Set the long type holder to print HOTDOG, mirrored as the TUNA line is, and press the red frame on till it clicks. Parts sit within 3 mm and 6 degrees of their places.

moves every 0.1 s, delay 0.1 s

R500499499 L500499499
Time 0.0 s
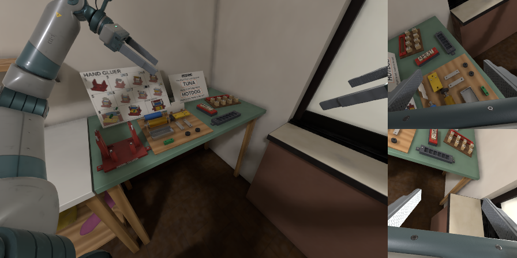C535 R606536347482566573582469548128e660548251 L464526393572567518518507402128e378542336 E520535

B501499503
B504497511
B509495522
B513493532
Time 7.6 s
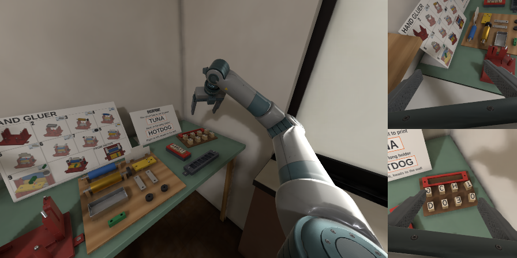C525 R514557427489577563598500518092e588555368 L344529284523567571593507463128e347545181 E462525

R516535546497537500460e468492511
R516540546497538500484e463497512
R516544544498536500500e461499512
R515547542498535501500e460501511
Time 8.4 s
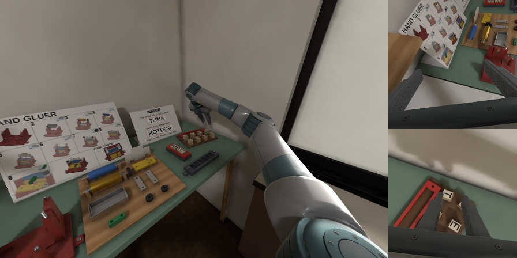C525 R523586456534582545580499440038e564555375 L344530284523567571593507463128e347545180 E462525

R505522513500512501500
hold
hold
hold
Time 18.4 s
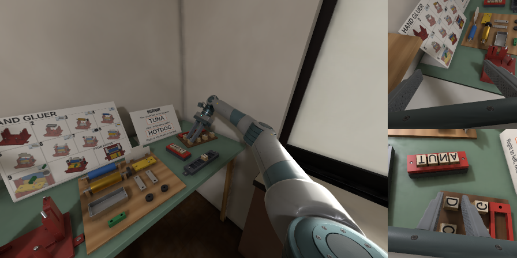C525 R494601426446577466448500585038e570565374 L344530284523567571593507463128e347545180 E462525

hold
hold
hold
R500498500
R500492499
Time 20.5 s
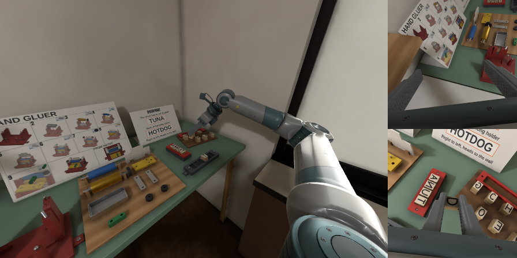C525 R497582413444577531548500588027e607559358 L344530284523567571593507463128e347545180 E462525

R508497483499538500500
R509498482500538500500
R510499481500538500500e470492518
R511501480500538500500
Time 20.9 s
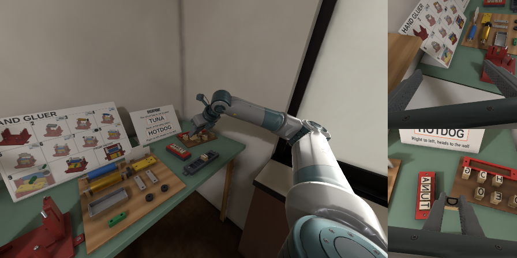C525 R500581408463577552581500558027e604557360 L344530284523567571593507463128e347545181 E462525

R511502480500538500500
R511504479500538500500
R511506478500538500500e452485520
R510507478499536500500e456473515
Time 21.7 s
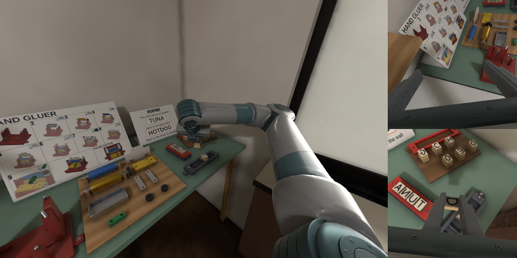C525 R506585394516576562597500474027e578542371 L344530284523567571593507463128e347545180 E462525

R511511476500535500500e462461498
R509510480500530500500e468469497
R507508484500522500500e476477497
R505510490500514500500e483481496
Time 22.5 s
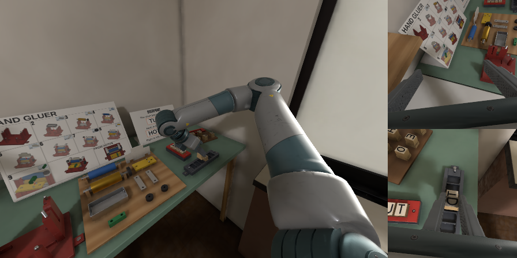C525 R511594383547576545570500428027e560521369 L344530284523567571593507463128e347545180 E462525

R501507500e497499500
hold
hold
hold
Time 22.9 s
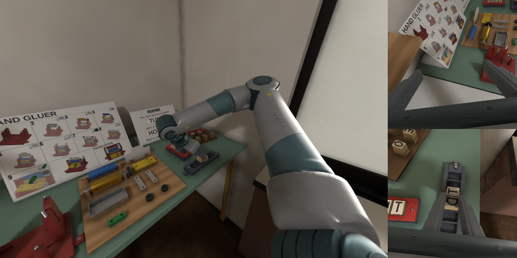C525 R511597383546576545570500429027e559520368 L344530284523567571593507463128e347545180 E462525

R502500500
R502501501
R502504501
R502506500
R502508500
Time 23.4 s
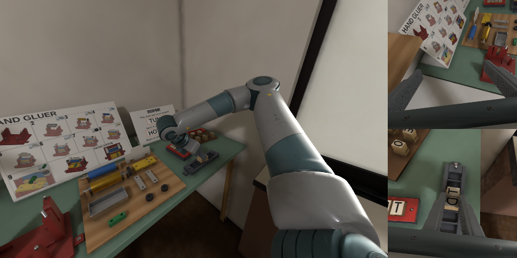C525 R511598384546576545570500429027e560521369 L344529284523567571593507463128e347545181 E462525

R501508499
R501506500
hold
hold
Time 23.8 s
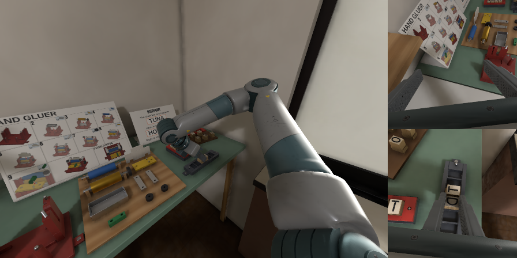C525 R511601383546576545570500429027e559522369 L344529284523567571593507463128e347545180 E462525

R501500500500500500511
hold
hold
hold
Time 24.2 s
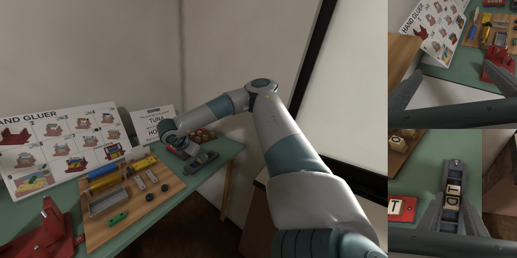C525 R511601384546576545570500429038e559523369 L344529284523567571593507463128e347545180 E462525

R501498499
R501493499
R501488499
R501483500
R501481501
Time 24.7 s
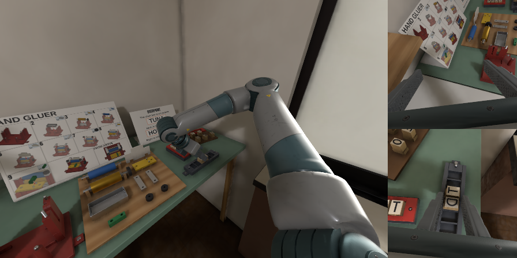C525 R511598383546576545570500429038e560522369 L344529284523567571593507463128e347545180 E462525

R501483510500501500500
R501486522500502500500
R502488537500504500500
R502489548501505500500e500499500
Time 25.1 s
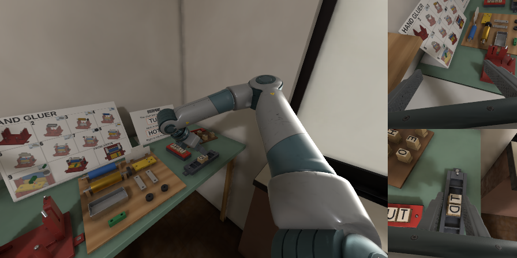C525 R511593388547576544569500428038e561520368 L344529284523567571593507463128e347545181 E462525

R503490554501505500500
R502491557501505500500
R502494558501505499500
R502496558501505499500
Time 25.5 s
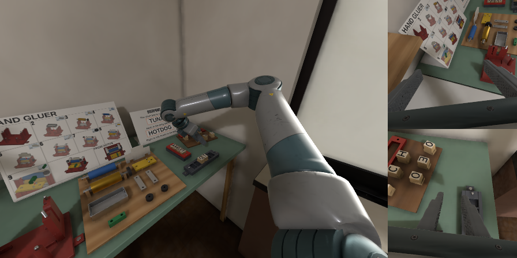C525 R512590407550576541564499423038e561520368 L344530284523567571593507463128e347545180 E462525

R502499558502504499500
R502501558502504500500
R502504558502504500500
R502507558502504499500
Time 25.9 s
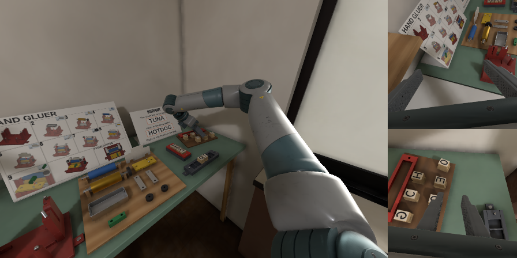C525 R512590427553576538559499419038e555523370 L344530284523567571593507463128e347545180 E462525

R502510558501504499500
R502511556501504499500
R502511548502504500500
R501509537502503500500
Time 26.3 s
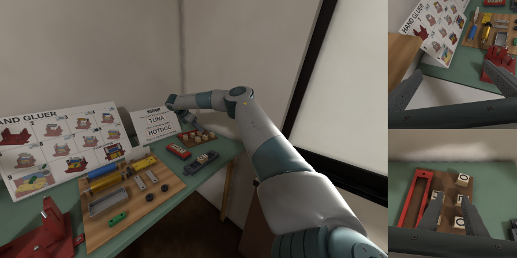C525 R512593447556575534554499416038e544530372 L344530284523567571593507463128e347545180 E462525

R501506522
hold
hold
hold
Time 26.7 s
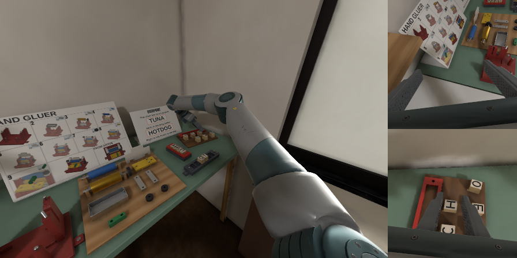C525 R513595455557575534552500414038e536535373 L344530284523567571593507463128e347545180 E462525

hold
hold
hold
R501506500
R501512500
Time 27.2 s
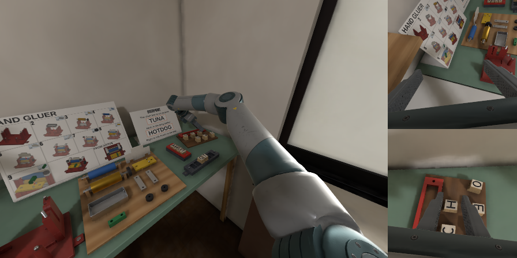C525 R512595455557575535552500415038e536535373 L344530284523567571593507463128e347545180 E462525

R501516500
R500513500e495506500
hold
R500502499500500500462
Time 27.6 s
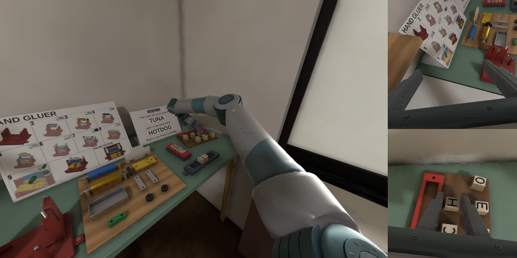C525 R512600455557574535552500415038e536537374 L344530284523567571593507463128e347545180 E462525

hold
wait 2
R501498499
R501493499
R502485499
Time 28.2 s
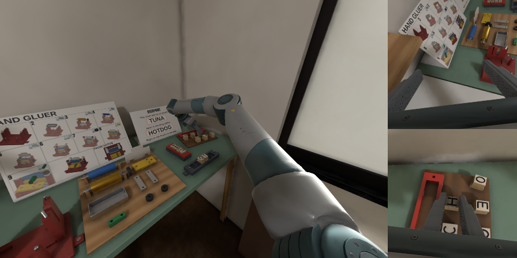C525 R512601455557574535552500415027e535537374 L344530284523567571593507463128e347545180 E462525

R501477499
R502473498
R503476489500499500500
R506483477501497500500
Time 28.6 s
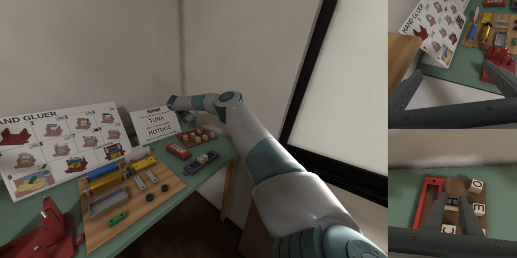C525 R512594455557575535552500415027e536533373 L344530284523567571593507463128e347545180 E462525

R509487462500496500500
R512489451500495500500
R513490445499495500500
R514493442499494500500e542485492
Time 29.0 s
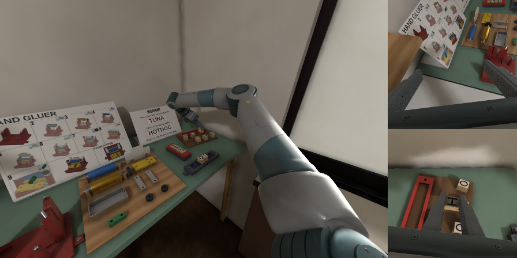C525 R515589444555574538556501417027e548527371 L344530284523567571593507463128e347545180 E462525

R514496441499494500500e539488491
R514498440499494500500e535490491
R514501440498495500500
R514503441498495500500
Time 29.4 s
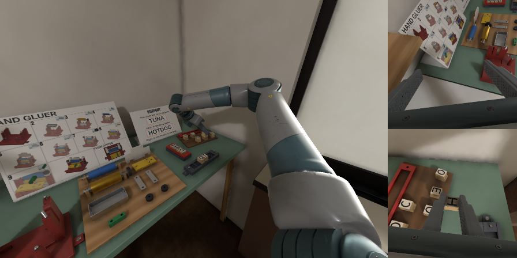C525 R519587424552574543563501422027e564522368 L344530284523567571593507463128e347545180 E462525

R513506444499495500500
R512508449499495499500
R510508459499496499500
R508507470
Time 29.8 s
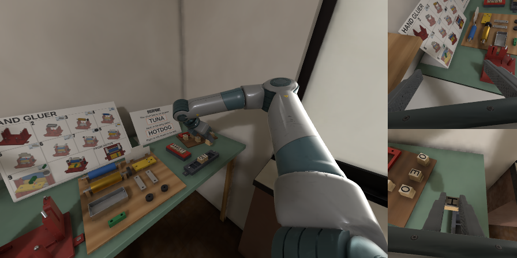C525 R523589405549574547568501427027e574522366 L344530284523567571593507463128e347545180 E462525

R505511483499499500500
R502516492e498503502
R501518498
R500517499
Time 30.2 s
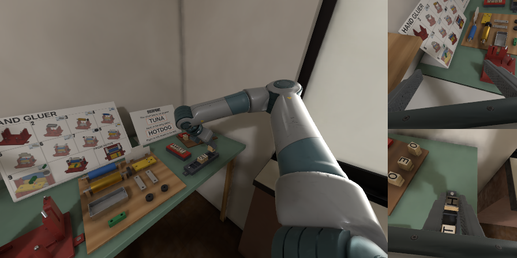C525 R525593397548574547570500428027e576523366 L344530284523567571593507463128e347545180 E462525

R501511499
hold
hold
hold
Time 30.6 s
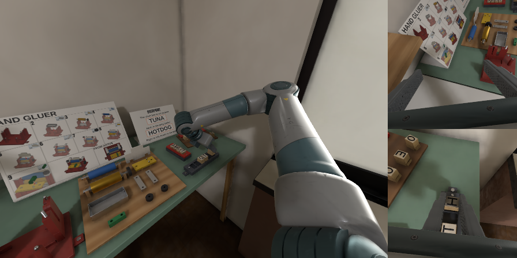C525 R525597397548574547570500428027e575525367 L344530284523567571593507463128e347545180 E462525

hold
R500501499
R500502499
R500504499
R501506500
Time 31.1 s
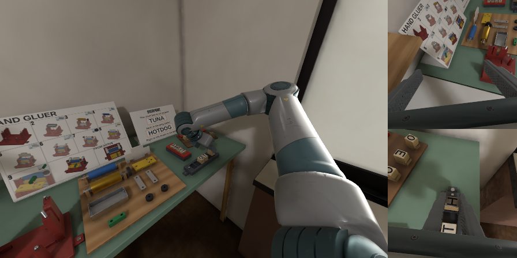C525 R525598397548574547570500428027e575525367 L344530284523567571593507463128e347545180 E462525

R501508500
R501508500
hold
hold
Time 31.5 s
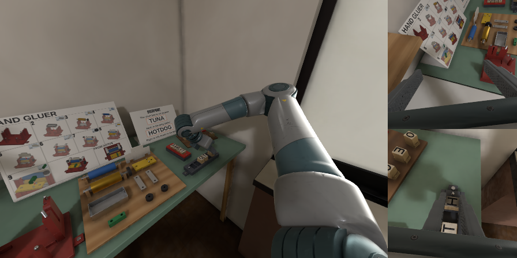C525 R525600397548574547570500429027e574526368 L344529284523567571593507463128e347545180 E462525

R501501499
hold
hold
R501501499499500500511
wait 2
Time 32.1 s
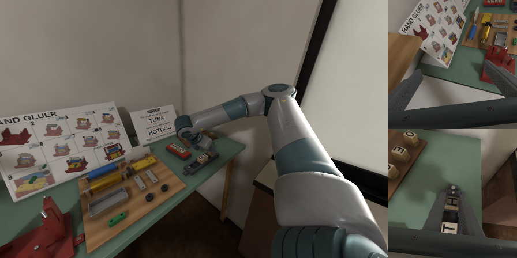C525 R525601397548574547570500429037e574526368 L344530284523567571593507463128e347545181 E462525

hold
R500496500
R500490500
R500484500
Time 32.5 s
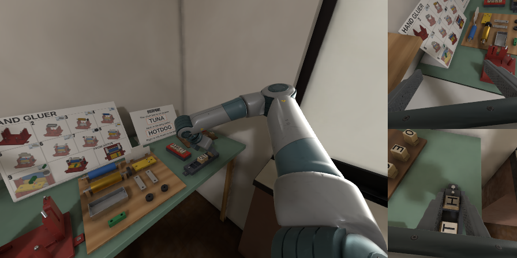C525 R525601397548574547570499429038e574526368 L344530284523567571593507463128e347545180 E462525

R501480499
R502481505500501501500
R504484516500503500500
R506486530500507500500
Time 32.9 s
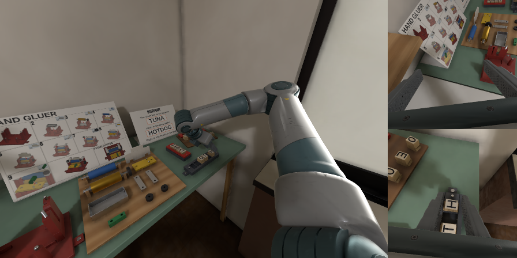C525 R525595398548574547570500428038e575524367 L344530284523567571593507463128e347545180 E462525

R508487544500510500500e491498502
R509488554501512500500e486498503
R510491559501513500500e481500505
R511495560501513500500e476505508
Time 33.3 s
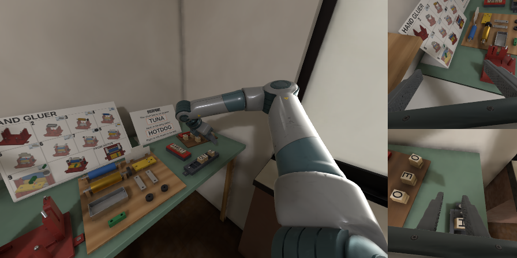C525 R527591411553575541562499421038e574524367 L344530284523567571593507463128e347545180 E462525

R510500560501513501500e471507509
R511506560501513501500
R510510560501512500500
R509512554501511500500
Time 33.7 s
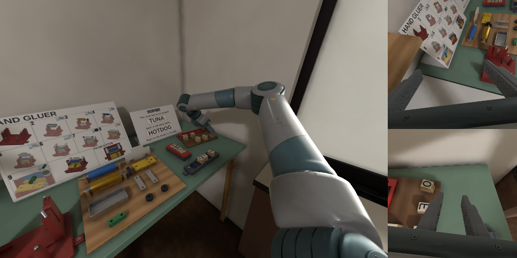C525 R530590432558575531548499412038e564526370 L344529284523567571593507463128e347545180 E462525

R507513545501509500500
R506510531502506500500
R503505516502503500500
R502501506
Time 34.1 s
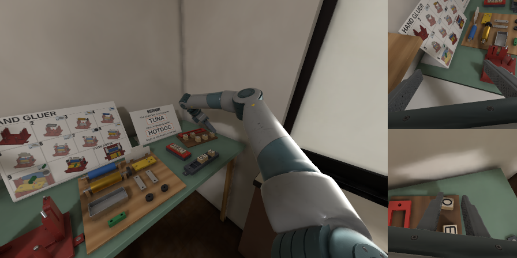C525 R533595449562575523536499407038e551532373 L344529284523567571593507463128e347545180 E462525

hold
hold
hold
hold
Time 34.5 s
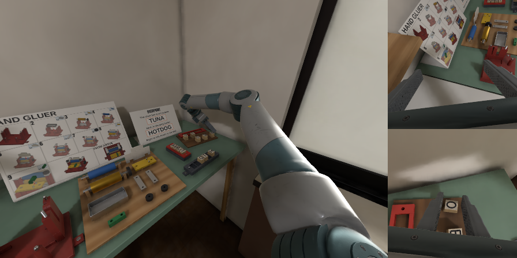C525 R533595450562575524536500407038e550533373 L344529284523567571593507463128e347545180 E462525

R500507499
R500513499
R501516499
R501513499
R501507499
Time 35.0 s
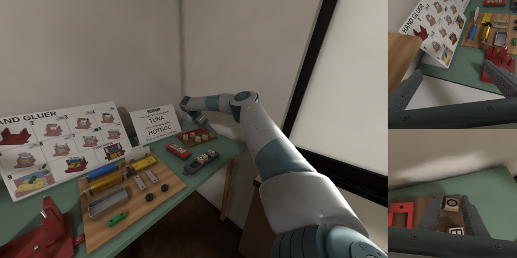C525 R533599450562575524536500407038e550534374 L344529284523567571593507463128e347545180 E462525

R501502499500500500462
hold
hold
hold
hold
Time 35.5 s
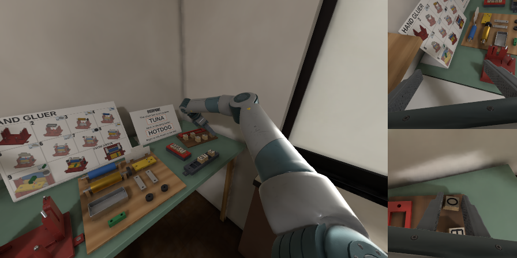C525 R533601450562575524536500407038e550535374 L344529284523567571593507463128e347545180 E462525

hold
R500498499
R500493499
R500485499
R501477499
